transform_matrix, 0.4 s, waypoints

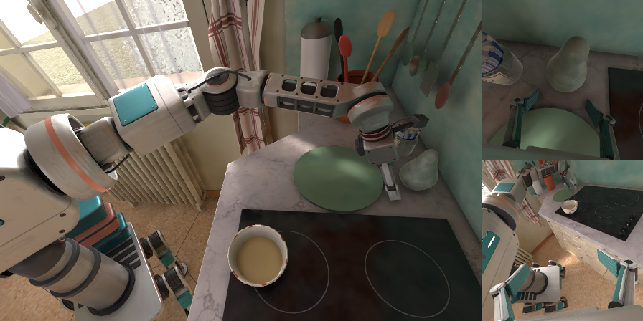R 436 -60 284, -15 74 -66, 99 11 -10, 144. L 514 911 10, 33 26 -91, 62 -78 0, 106. Camera 636 416 556, -63 30 -71, 58 80 -17
right matrix: 0.005 0.989 -0.146 0.436 0.667 0.105 0.737 -0.060 0.745 -0.101 -0.660 0.284; gripper: 0.144
left matrix: 0.710 0.623 0.329 0.514 0.564 -0.783 0.263 0.911 0.421 -0.001 -0.907 0.010; gripper: 0.106

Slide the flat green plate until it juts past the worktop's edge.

right matrix: 0.005 0.989 -0.147 0.436 0.668 0.106 0.737 -0.060 0.744 -0.102 -0.660 0.284
left matrix: 0.711 0.622 0.329 0.476 0.566 -0.783 0.257 0.877 0.418 0.004 -0.908 0.010
